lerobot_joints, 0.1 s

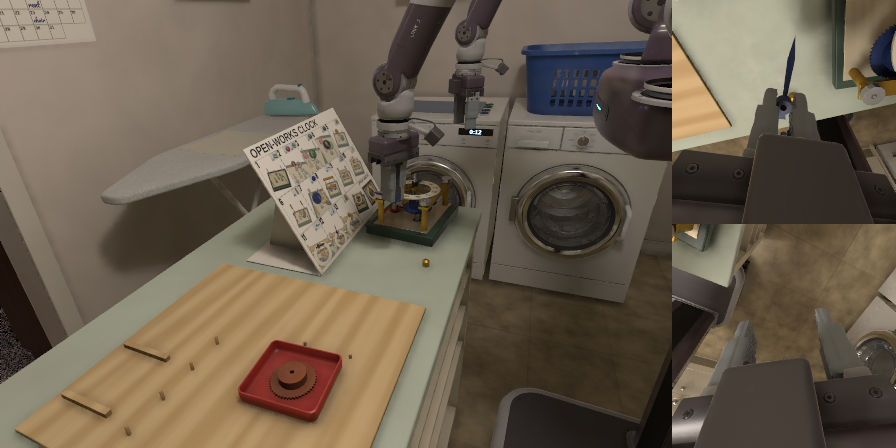R joints 17 30 29 94 0 27 -54, 432 -303 212, 0 0 -100, 60 -80 0, 60. L joints -10 38 40 72 -1 29 -14, 483 115 155, 1 0 -100, -41 -91 -1, 15. Torso joints 852. Base. Camera 208 851 478, 44 -78 -44, -88 -46 -6
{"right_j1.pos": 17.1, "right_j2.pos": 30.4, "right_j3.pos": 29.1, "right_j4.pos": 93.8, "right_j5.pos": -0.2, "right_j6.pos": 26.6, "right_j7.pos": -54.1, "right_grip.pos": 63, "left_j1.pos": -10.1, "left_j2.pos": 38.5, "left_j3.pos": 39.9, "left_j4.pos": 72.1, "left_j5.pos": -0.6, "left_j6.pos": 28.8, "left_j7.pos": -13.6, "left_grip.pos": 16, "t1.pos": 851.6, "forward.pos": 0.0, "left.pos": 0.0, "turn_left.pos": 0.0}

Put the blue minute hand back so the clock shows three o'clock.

{"right_j1.pos": 17.1, "right_j2.pos": 30.4, "right_j3.pos": 29.1, "right_j4.pos": 93.8, "right_j5.pos": -0.1, "right_j6.pos": 26.5, "right_j7.pos": -54.2, "right_grip.pos": 63, "left_j1.pos": -16.9, "left_j2.pos": 41.1, "left_j3.pos": 37.4, "left_j4.pos": 68.9, "left_j5.pos": 0.0, "left_j6.pos": 32.3, "left_j7.pos": -1.8, "left_grip.pos": 0, "t1.pos": 851.6, "forward.pos": 0.0, "left.pos": -0.1, "turn_left.pos": 0.0}
